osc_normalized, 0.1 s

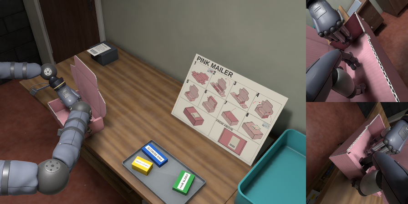R 617 -156 811, 30 -16 -94, 11 99 -13, 4, tips 16 37 122, 22 57 122, 5 55 121, -10 42 56, -22 42 51. L 652 -14 798, 21 -4 -98, 9 100 -3, 43, tips 14 -19 124, 24 -77 125, 6 -77 125, -10 -41 64, -21 -39 58. Base. Camera 160 -929 1750, 55 49 -67, 66 -75 0

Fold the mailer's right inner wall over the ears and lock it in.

[-0.004, -0.007, 0.005, 0.073, -0.007, 0.024, 1.00, 0.000, 0.011, -0.005, -0.002, -0.007, 0.001, 0.000, -0.007, -0.002, 0.000, 0.000, 0.000, 0.000, 0.000, 0.000, 0.000, 0.000, 0.000, 0.000, 0.000, 0.000, 0.09, 0.000, 0.000, 0.000, 0.000, 0.000, 0.000, 0.000, 0.000, 0.000, 0.000, 0.000, 0.000, 0.000, 0.000, 0.000, 0.000, 0.000, 0.000]
